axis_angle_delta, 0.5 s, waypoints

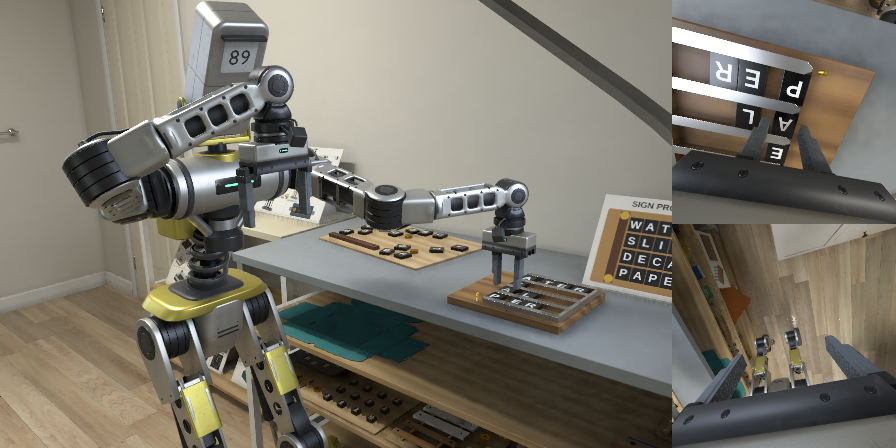R 386 -120 307, 0 0 -100, 0 -100 0, 110. L 505 450 52, 0 0 -100, -100 1 0, 40. Base. Camera 1125 -717 519, -69 68 -24, 71 70 -4

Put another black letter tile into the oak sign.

right position: 0.0 0.0 0.0
left position: -6.4 4.2 3.2; rotation: 0.18 -0.01 0.98 8.9
base: 0.0 0.0 0.0
